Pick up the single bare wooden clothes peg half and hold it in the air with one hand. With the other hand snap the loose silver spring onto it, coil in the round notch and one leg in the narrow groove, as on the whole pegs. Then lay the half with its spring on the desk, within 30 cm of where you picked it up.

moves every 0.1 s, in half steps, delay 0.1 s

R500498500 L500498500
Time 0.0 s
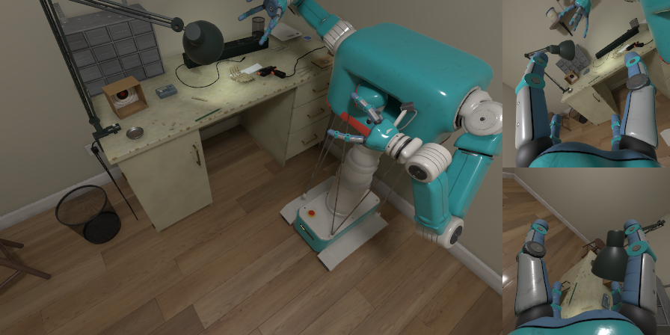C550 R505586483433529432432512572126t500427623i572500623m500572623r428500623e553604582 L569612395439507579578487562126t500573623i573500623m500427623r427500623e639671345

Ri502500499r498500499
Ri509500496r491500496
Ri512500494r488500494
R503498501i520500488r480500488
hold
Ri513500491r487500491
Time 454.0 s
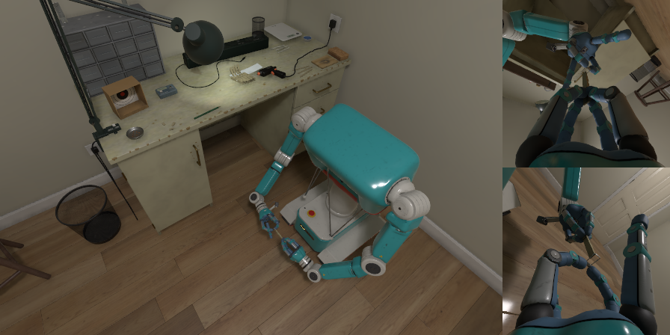C550 R533819414543502410410489458006t500491611i581500620m500510611r415500618e549775507 L545818400431486571485599505003t500508622i505500622m500491623r495500623e632773358

Lt499476482i471498474m498536465r531498473
Lt499476482i471498474m498536465r531498473
Lt499476482i471498475m498536465r531498474
Lt499476482i471498475m498536465r531498474
Lt499476482i471498475m498536465r531498474
Lt499476482i471498475m498536465r531498474
R502498499 Lt499476482i471498474m498536465r531498473
R503498497499500503500 Lt499476482i471498474m498536465r531498473
R506498493 Lt499476482i471498475m498536465r531498474
R506498493 Lt499476482i471498475m498537465r531498474
R506498493 Lt499476482i471498475m498537465r531498474
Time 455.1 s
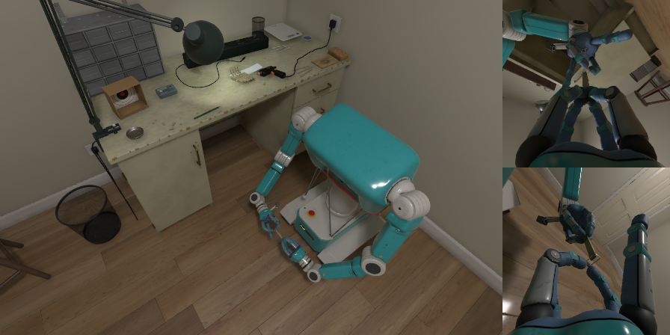C550 R534819413542502409410488458006t500491611i582500620m500510611r415500618e549775507 L545818400431486571485599505003t500508622i505500622m500491623r495500623e632773358

R505498492 Lt499476482i471498475m498537465r531498474
R507498491 Lt499476482i471498475m498537465r531498474
R508498493 Lt499476482i471498475m498537465r531498474
R506498493 Lt499476482i471498475m498537465r531498474
R506498493e495500498 Lt499476482i471498475m498537465r531498474
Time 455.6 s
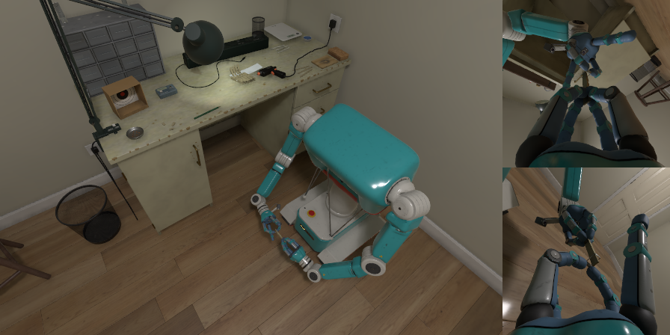C550 R535819411542502409410488458006t500491611i582500620m500510611r415500618e550776505 L545818400431486571485599505003t500508622i505500622m500491623r495500623e632773358

R505498492 Lt499476482i471498475m498537465r531498474
R504498492 Lt499476482i471498475m498537465r531498474
R505498492 Lt499476482i471498475m498537465r531498474
R506498493 Lt499476482i471498475m498537465r531498474
R506498493 Lt499476482i471498475m498537465r531498474
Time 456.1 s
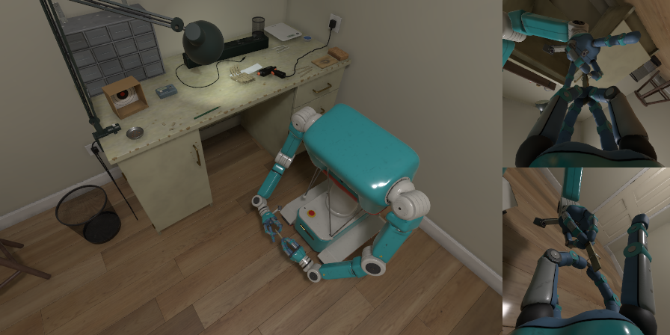C550 R537820409542502409410488458006t500491611i582500620m500510611r415500618e550776504 L545818400431486571485599505003t500508622i505500622m500491623r495500623e632773358

R506496493 Lt499476482i471498475m498537465r531498474
R504496494500502500500 Lt499476482i471498475m498537465r531498474
R504498494498506501500 Lt499476482i471498475m498537465r531498474
R506498493498506501500 Lt499476482i471498475m498537465r531498473
R506498493500506500500 Lt499476482i471498475m498537465r531498473
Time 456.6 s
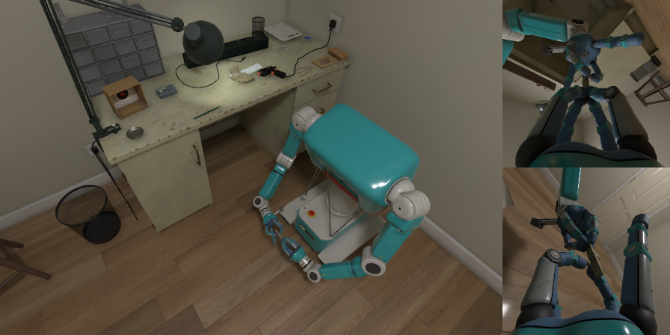C550 R538820406540501408409487460006t500491611i582500620m500510611r415500618e552776503 L545818400431486571485599505003t500508622i505500622m500491623r495500623e632773358

R503498497500506500500 Lt499476482i471498475m498537465r531498473
Lt499476482i471498475m498537465r531498474
Lt499476482i471498475m498537465r531498474
Lt499476482i471498475m498537465r531498473
Lt499476482i471498475m498537465r531498473
Lt499476482i471498475m498537465r531498473
Lt499476482i471498475m498537465r531498474
Lt499476482i471498475m498537465r531498474
Lt499476482i471498475m498537465r531498473
Re485498506 Lt499476482i471498475m498537465r531498473
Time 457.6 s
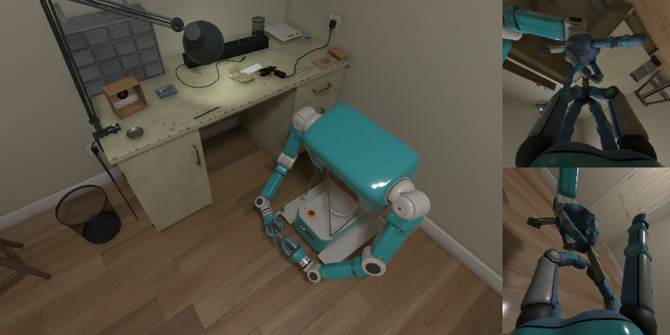C550 R538820406537501407408487463006t500491611i582500619m500510611r415500618e553777504 L545818400431486571485599505003t500508622i505500622m500491623r495500623e632773358

Re466492512 Lt499476482i471498475m498537465r531498473
Re457490516 Lt499476482i471498475m498537465r531498474
Re455490512 Lt499476482i471498475m498537465r531498474
R502496499e455488510 Lt499476482i471498475m498537464r531498473
Re455488506 Lt499476482i471498475m498537464r531498473
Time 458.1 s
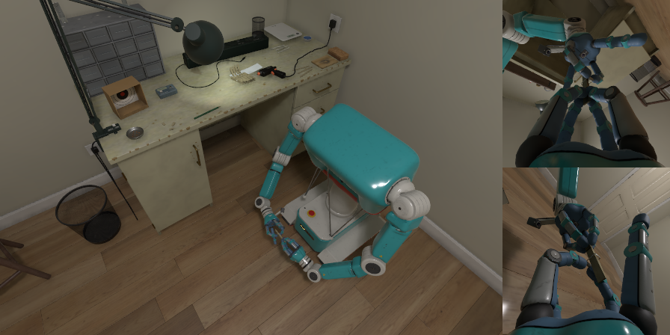C550 R539820406537501407408487463006t500491611i582500619m500510611r415500618e543774507 L545818400431486571485599505003t500508622i505500622m500491623r495500623e632773359

Re458486503 Lt499476482i471498475m498537464r531498473
Re460486500 Lt499476482i471498475m499537464r531498473
Re463486497 Lt499476482i471498475m499537464r531498473
R504498499497504499500 Lt499476482i471498475m499537464r531498473
R507498495496512500500 Lt499476482i471498475m499537464r531498473
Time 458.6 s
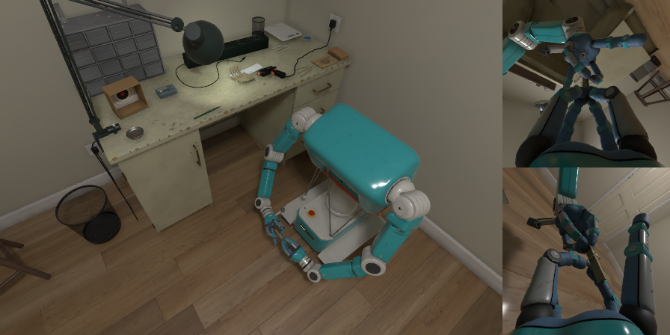C550 R538820406537501407408487463006t500491611i582500619m500510611r415500618e534771508 L545818400431486571485599505003t500508622i505500622m500491623r495500623e632773359

R510500492495516498500 Lt499476482i471498475m499537464r531498473
R507498491495516498500 Lt499476482i471498475m499537464r531498473
R507500495497518499500e549516505 Lt499476482i471498475m499537464r531498473
R504498499498520501500e559516510 Lt499476482i471498475m499537464r531498473
R504498499496522501500 Lt499476482i471498475m499537464r531498473
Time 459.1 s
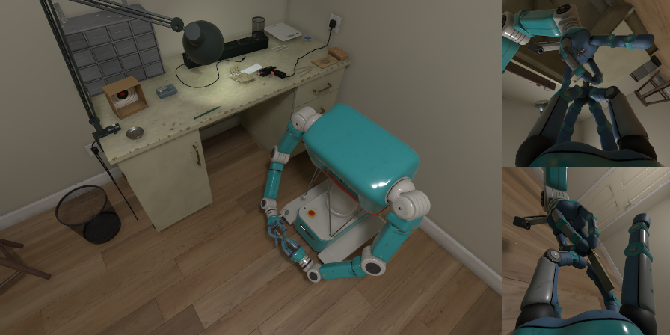C550 R540820404520497402403487480006t500491611i583500619m500510611r415500618e546774509 L545818400431486571485599505003t500508622i505500622m500491623r495500623e632773359

R502498499496524501500 Lt499476482i471498475m499537464r531498473
R502498499498516501500 Lt499476482i471498475m499537464r531498473
Lt499476482i471498475m499537464r531498473
Lt499476482i471498475m499537464r531498473
Lt499476482i471498475m499537464r531498473
Lt499476482i471498475m499537464r531498473
Lt499476482i471498475m499537464r531498473
Lt499476482i471498475m499537464r531498473
Lt499476482i471498475m499537464r531498473
Lt499476482i471498475m499537464r531498473
Lt499476482i471498475m499537464r531498473
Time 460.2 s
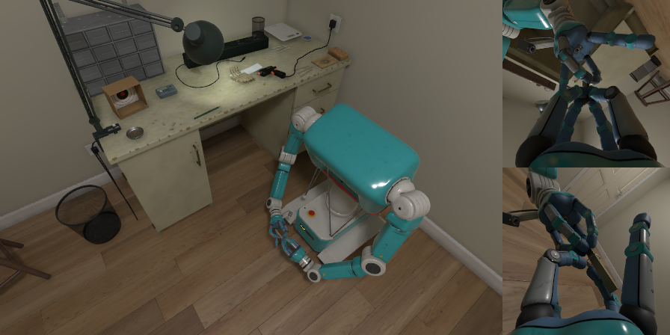C550 R540820404509495401401487491006t500491611i583500619m500510611r415500618e554776510 L545818400431486571485599505003t500508622i505500622m500491623r495500623e632773358

Lt499476482i471498475m499537464r531498473
R500496500 Lt499476482i471498475m499537464r531498473
Lt499476482i471498475m499537464r531498473
Lt499476482i471498475m499537464r531498473
Lt499476482i471498475m499537464r531498473
Lt499476482i471498475m499537464r531498473
L501498502500496500500t499476482i471498475m499537464r531498473
L501496504500490500500t499476482i471498475m499537464r531498473
L503496503502488499500t499476482i471498475m499537464r531498473
L503496503502486499500t499476482i471498475m499537464r531498473
L503496503500488500500t499476482i471498475m499537464r531498473
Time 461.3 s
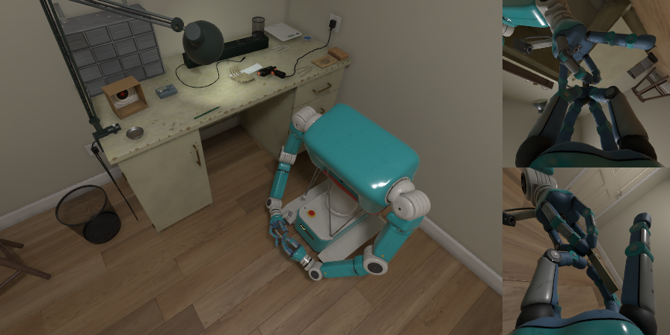C550 R540820404509495401401487491006t500491611i583500619m500510611r415500618e554776510 L545818401426486566485599504003t500508622i505500622m500491623r495500623e637774361

L503496501500494500500t499476482i471498475m499537464r531498473
Lt499476482i471498475m499537464r531498473
Lt499476482i471498475m499537464r531498473
Lt499476482i471498475m499537464r531498473
Rt500503498i501500500m500495497 Lt499476482i471498475m499537464r531498473
Rt500501500m500499500 Lt499476482i471498475m499537464r531498473
Rt500499500m500501500 Lt499476482i471498475m499537464r531498473
